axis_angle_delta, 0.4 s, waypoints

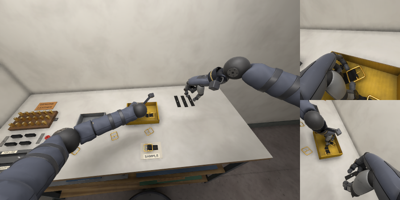R 537 -200 221, 0 0 -100, 70 71 0, 12, tips 15 28 124, 16 66 125, 6 44 74, -10 40 66, -22 39 60. L 621 65 5, 28 -26 -92, -68 -73 1, 21, tips 18 -21 107, 17 -70 108, 6 -45 63, -10 -43 55, -22 -42 51. Base. Head 0 46. Camera 131 0 620, 69 0 -72, 0 -100 0

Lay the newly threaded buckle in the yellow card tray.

right position: 0.0 0.0 0.0; gripper: 1.2; thumb: 0.0 0.0 0.0; index: 0.0 0.0 0.0; middle: 0.0 0.0 0.0; ring: 0.0 0.0 0.0; little: 0.0 0.0 0.0
left position: 0.3 -0.2 -0.5; rotation: -0.22 -0.97 -0.06 0.1; gripper: 0.6; thumb: 0.0 -0.9 -0.3; index: 0.1 1.0 -0.4; middle: 0.0 0.0 -0.1; ring: 0.0 0.0 0.0; little: 0.0 0.0 0.0
base: 0.0 0.0 0.0
